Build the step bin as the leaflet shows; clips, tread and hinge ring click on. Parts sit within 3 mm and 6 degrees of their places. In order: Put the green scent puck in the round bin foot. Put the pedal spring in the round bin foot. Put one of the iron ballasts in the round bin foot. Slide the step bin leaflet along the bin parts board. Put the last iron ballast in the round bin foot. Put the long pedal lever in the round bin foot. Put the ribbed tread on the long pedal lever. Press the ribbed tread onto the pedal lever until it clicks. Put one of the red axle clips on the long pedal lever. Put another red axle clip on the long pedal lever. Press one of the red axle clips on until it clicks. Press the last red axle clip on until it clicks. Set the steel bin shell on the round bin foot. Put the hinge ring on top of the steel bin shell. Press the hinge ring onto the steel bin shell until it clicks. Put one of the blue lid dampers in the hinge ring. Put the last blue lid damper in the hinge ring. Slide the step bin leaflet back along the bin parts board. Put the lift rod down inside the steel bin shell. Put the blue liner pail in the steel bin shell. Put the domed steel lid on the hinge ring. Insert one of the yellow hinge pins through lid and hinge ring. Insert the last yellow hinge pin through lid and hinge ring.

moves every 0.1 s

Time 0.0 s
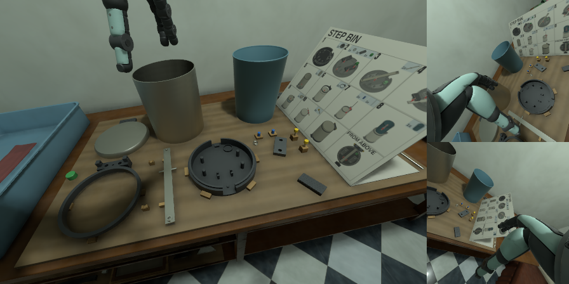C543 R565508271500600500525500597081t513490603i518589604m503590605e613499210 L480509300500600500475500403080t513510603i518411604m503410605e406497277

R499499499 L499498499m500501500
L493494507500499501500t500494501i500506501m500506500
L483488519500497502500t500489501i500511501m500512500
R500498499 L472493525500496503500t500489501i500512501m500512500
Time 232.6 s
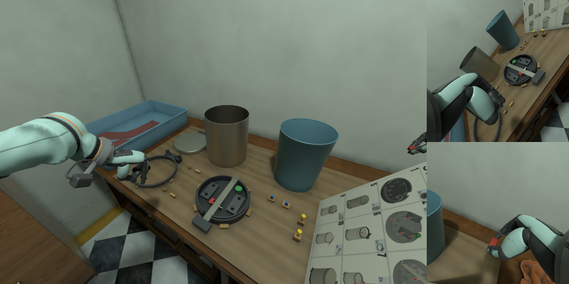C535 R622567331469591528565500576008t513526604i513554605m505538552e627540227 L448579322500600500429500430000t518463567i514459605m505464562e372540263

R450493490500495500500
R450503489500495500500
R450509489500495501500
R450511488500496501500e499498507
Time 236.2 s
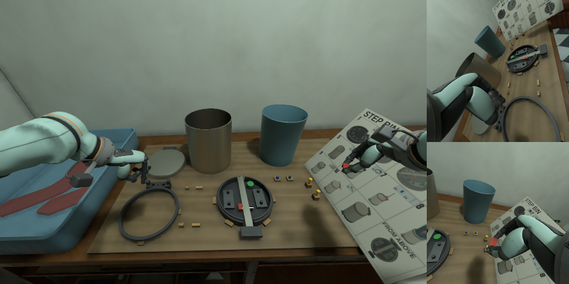C535 R575569318465591522554500584008t513526604i513554605m505538552e626537230 L449579322500600500429500430000t518463567i514459605m505464562e373540263

hold
hold
hold
Rt500512497
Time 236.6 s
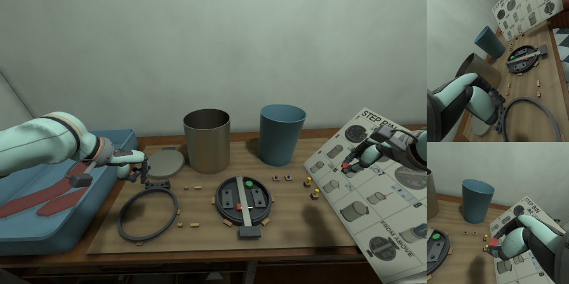C535 R574569318465591522554500584008t513526604i513554605m505538552e624537231 L448578322500600500429500430000t518463567i514459605m505464562e371540263

hold
hold
hold
R488510502500499500500
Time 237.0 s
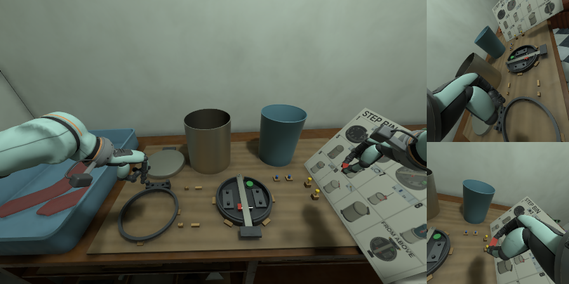C535 R574569318465591522554500584008t512525604i513554605m505538552e625537231 L448579322500600500429500430000t518463567i514459605m505464562e372540263

R474521505500498500500
R467526507500497500500
R464529508500495500500
R463530508500493500500
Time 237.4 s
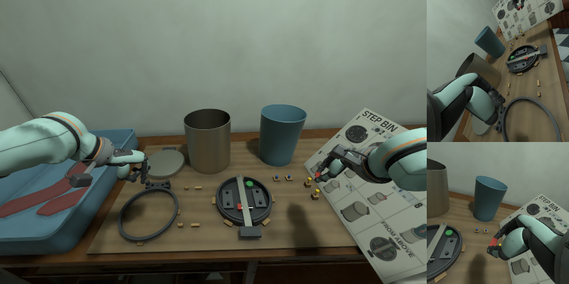C535 R560580321464591520549500587008t512525604i513554605m505538552e621543242 L448579322500600500429500430000t518463567i514459605m505464562e372540263

R464530508500492500500
R464529507501491501500
R464529507501489501500
R464530508500488500500
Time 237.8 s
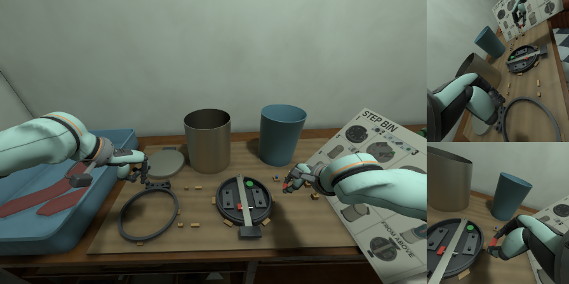C535 R544594325461591515536500593008t512525604i513554605m505538552e614553254 L448578322500600500429500430000t518463567i514459605m505464562e372540263

R465530508500488500500
R465529508501488501500
R467529508501488501500
R478528505500487500500e485517510
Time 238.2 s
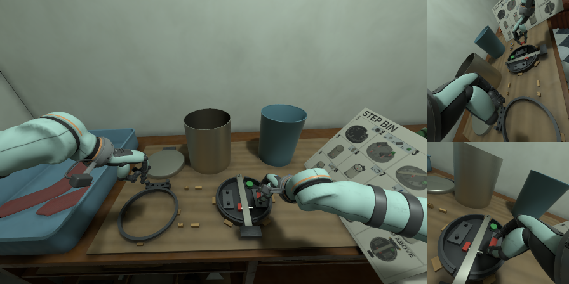C535 R528608329459591507518500598008t512525604i513554605m505538552e605565262 L448579322500600500429500430000t518463567i514459605m505464562e372540263

R490526502500486500500
R498521501501489501500
R501516500501493501500
R501508499500496500500
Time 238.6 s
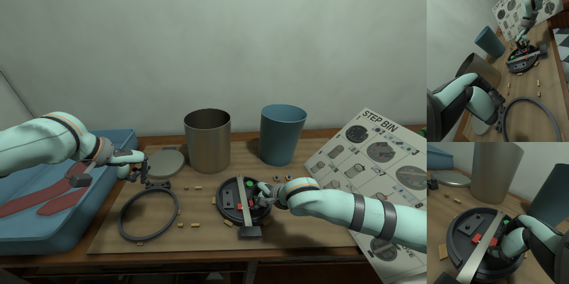C535 R525618330458591501503500600008t512525604i513554605m505538552e603570262 L449578322500600500429500430000t518463567i514459605m505464562e372540263

hold
hold
hold
hold
Rt502512496
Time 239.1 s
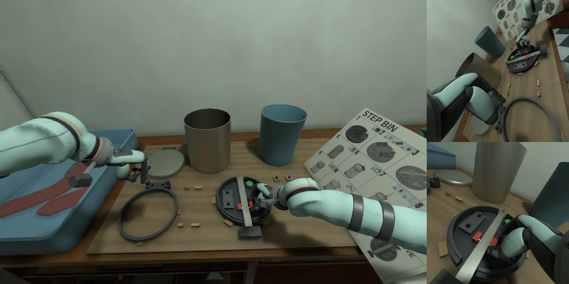C535 R525619330458591500500501600008t512525604i513554605m505538552e603570262 L448579322500600500429500430000t518463567i514459605m505464562e372540263

R502499499
hold
hold
hold
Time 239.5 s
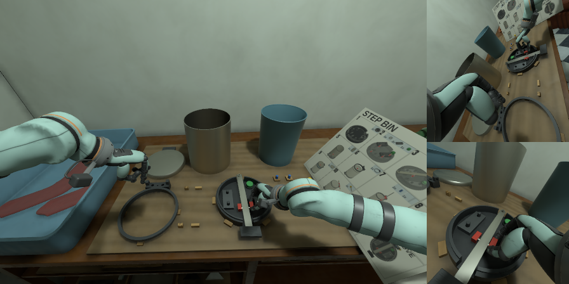C535 R525619330458591500500501600008t513526604i513554605m505538552e603570262 L448578322500600500429500430000t518463567i514459605m505464562e372540263

R500498499501500499500
R500499499501501498500
R500501499500501498500
R500502499
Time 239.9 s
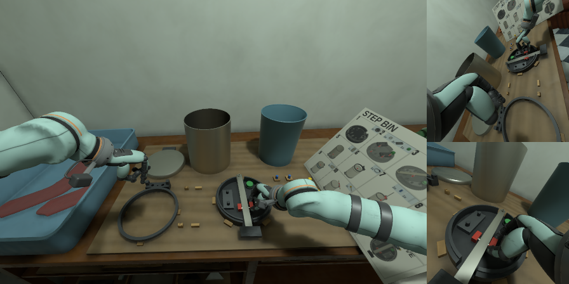C535 R525620330461592500501500600008t513526604i513554605m505538552e602570263 L448578322500600500429500430000t518463567i514459605m505464562e372540263

R501503499500500499500
R501504499
R501503499
hold
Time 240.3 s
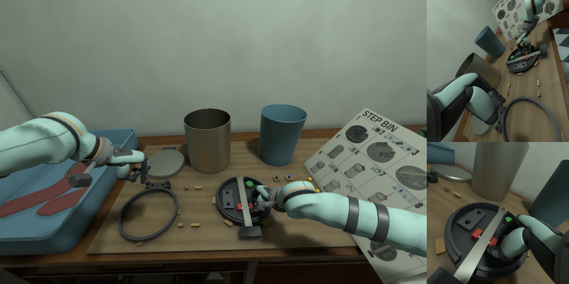C535 R525622330461592500501500600008t513526604i513554605m505538552e602571263 L448578322500600500429500430000t518463567i514459605m505464562e372540263

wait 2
Rt501506499i501494499
Rt500499500i500499500
Ri500501500
Rt500499500i500501500
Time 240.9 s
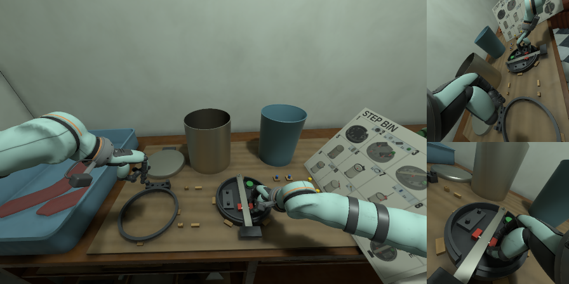C535 R525622330461592500501500600011t513524605i513556605m505538552e602571263 L448578322500600500429500430000t518463567i514459605m505464562e372540263

Rt500498500i500502500
Rt500497500i500503500
Rt500496500i500504500
Rt500496500i500502500m500499503
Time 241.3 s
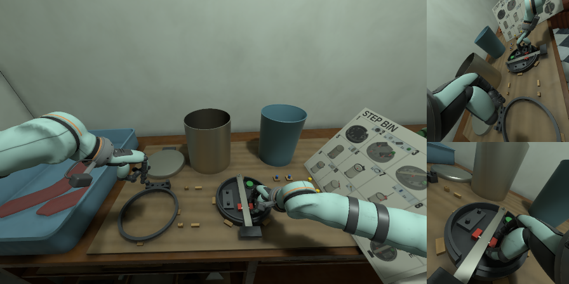C535 R525622330461592500501500600016t513521605i513559605m505538552e602571263 L448578322500600500429500430000t518463567i514459605m505464562e372540263

Ri500501500m500500505
Rt500498500i500501500m500500505
Rm500500505
Rm500500504
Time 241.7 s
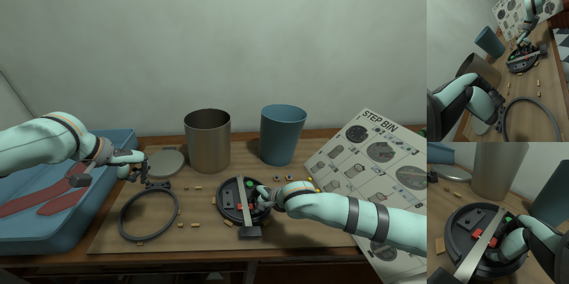C535 R525622330461592500501500600018t513518604i513560605m505537559e602571263 L448578322500600500429500430000t518463567i514459605m505464562e372540263

Rm500499504
hold
hold
R500487498m500500501
R500476498
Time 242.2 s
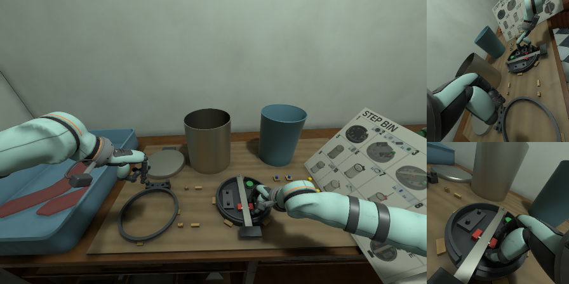C535 R525621330461592500501500600018t513518605i513561605m505537562e602570263 L448578322500600500429500430000t518463567i514459605m505464562e372540263

R501474499
R501477499
R500487499
R500495499
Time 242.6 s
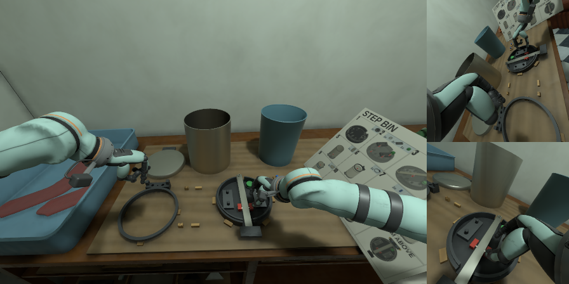C535 R525612330461592500501500600018t513518605i513561605m506537562e603565263 L448579322500600500429500430000t518463567i514459605m505464562e372540263

hold
hold
hold
Rt513505500i500509500m500499504
Rt533521494i501529497m498507525
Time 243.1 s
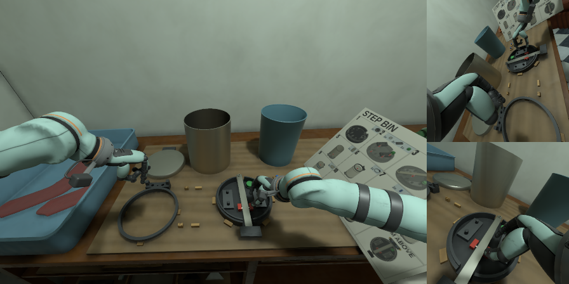C535 R525611330461592500501500600018t519520605i513565606m506536565e603565263 L448578322500600500429500430000t518463567i514459605m505464562e372540263

Rt543538481i505546487m497543543
Rt532551468i509548478m498581528
Rt504553461i507529483m498581503
Rt489538472i505514489m502552485
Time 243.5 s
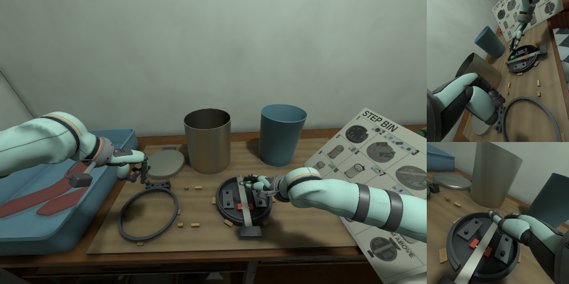C535 R525611330461592500501500600027t557575571i520615587m502614599e603565263 L448578322500600500429500430000t518463567i514459605m505464562e372540263

Rt494517485i502506494
Rt495503498i499495505m501502498
Rt497488508i493469520m500471513
Rt489476512i493441523m500429503
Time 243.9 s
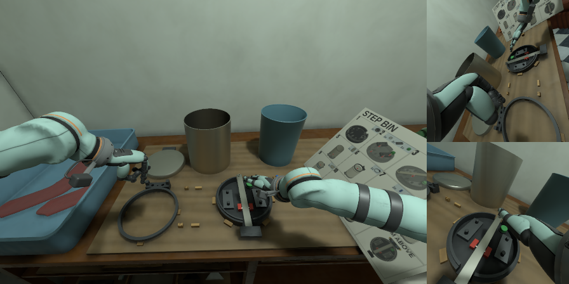C535 R525611330461592500501500600018t549583566i519610592m503617596e603565263 L448578322500600500429500430000t518463567i514459605m505464562e372540263

Rt480465507i495436514m502421475
Rt474463497i499451502m502444458
Rt480474495i500474497
Rt488485496
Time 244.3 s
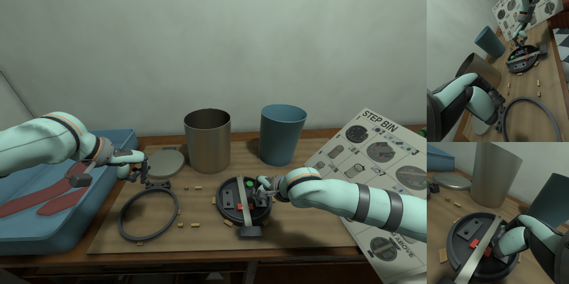C535 R525611330461592500501500600000t523542570i514545606m505537565e603565263 L448578322500600500429500430000t518463567i514459605m505464562e372540263

hold
R501498499500500499500t498498499i501496499
R500498499500500494500t499499499
R499498499501500489500t499499499
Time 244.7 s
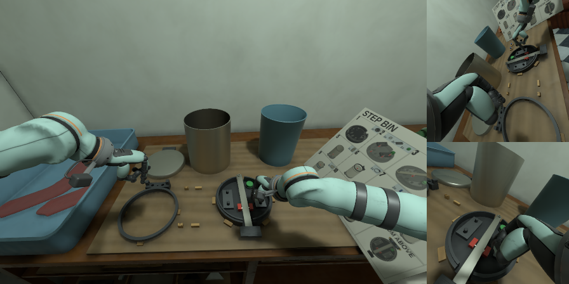C535 R525611330467594500501500600000t520539568i515541605m505537563e602564264 L448578322500600500429500430000t518463567i514459605m505464562e372540263

R498499499501500486500t499499499
R498502498500500484500t499499499
R498506498500500484500
R499508499500500485500t499499500e481493512
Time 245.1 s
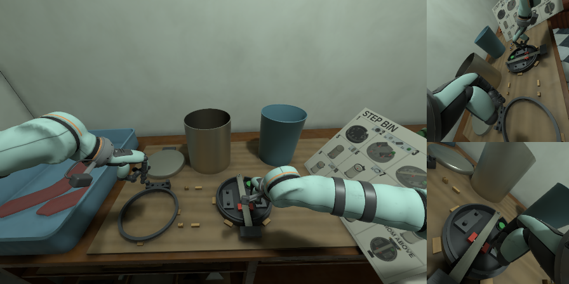C535 R525614330490600501501500600000t519537567i515541605m505536563e596560270 L449579322500600500429500430000t518463567i514459605m505464562e372540263

R499508499500500489500e484495510
R499507498500500492500
hold
R501499499
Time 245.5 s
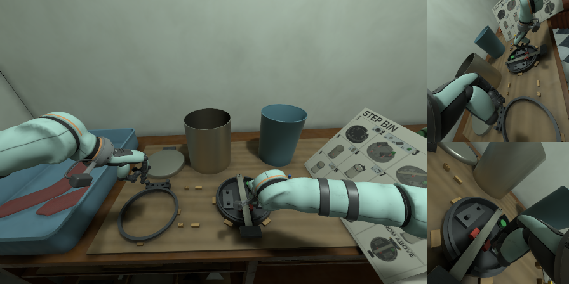C535 R525617330500600500501500600000t518537568i515540605m505536563e591558273 L449578322500600500429500430000t518463567i514459605m505464562e372540263

hold
hold
R500504499501500499500
R501510500501501499500
R501511500
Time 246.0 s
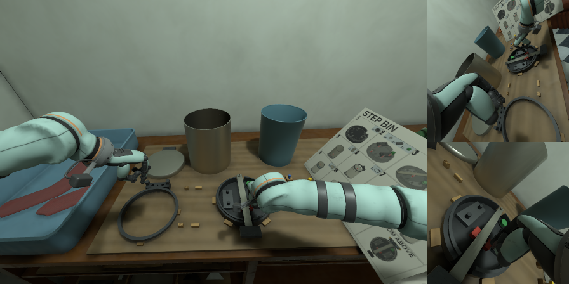C535 R525619330501600501501499600000t518537568i515540605m505536563e590560273 L449578322500600500429500430000t518463567i514459605m505464562e372540263

R501510500
R501511500
R501515499i499502501
R501515498
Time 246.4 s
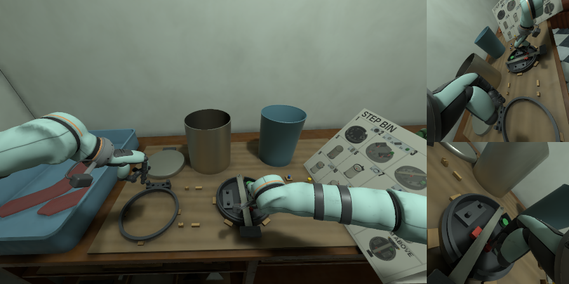C534 R525621332501600502502498600000t518537568i515536603m505536563e590562274 L449579322500600500429500430000t518463567i514459605m505464562e372540264

Ri499504501
Ri499503501
Ri499505502
hold
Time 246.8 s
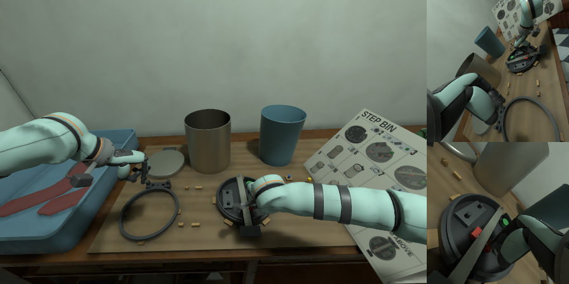C534 R525621333500600502502498600000t518536568i515535603m505536563e590562274 L449579323500600500429500430000t518463567i514459605m505464562e372540264

Ri499507502
hold
R501511496i498508503
R501503496i498509503
R501496496
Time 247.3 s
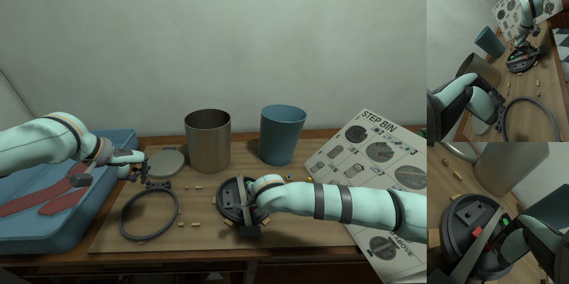C535 R525621332500600502502498600000t518536568i515538604m505536563e590562274 L449579322500600500429500430000t518463567i514459605m505464562e372540264

R501490496i498508502
R501486497i498508502
R500490497i500501500
Ri500499500
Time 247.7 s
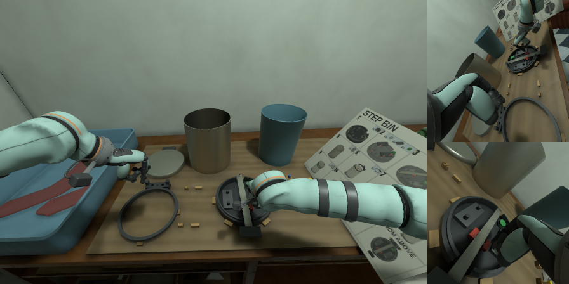C535 R525617330501600501502499600000t518537568i514543605m505537563e591559273 L449578322500600500429500430000t518463567i514459605m505464562e372540263

Ri500498499
Ri500499500
hold
R500498499
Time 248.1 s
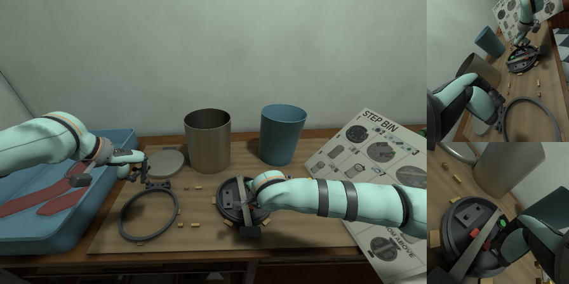C535 R525617330501600501502499600000t518537568i514540605m505536563e591559273 L449578322500600500429500430000t518463567i514459605m505464562e372540263

R492498498
R482499498499500500500
R479500499499499500500
R480499499
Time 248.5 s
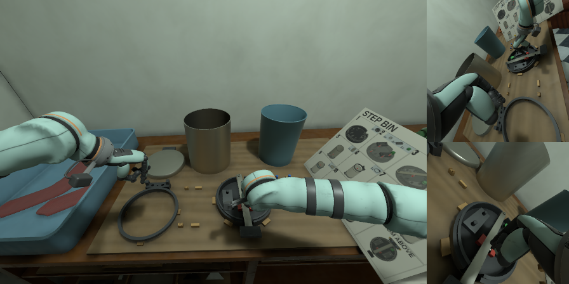C535 R519617330501600500501500600000t518537568i514540605m505536563e585559275 L449578322500600500429500430000t518463567i514459605m505464562e372540263

R488499499
R497499499
hold
hold
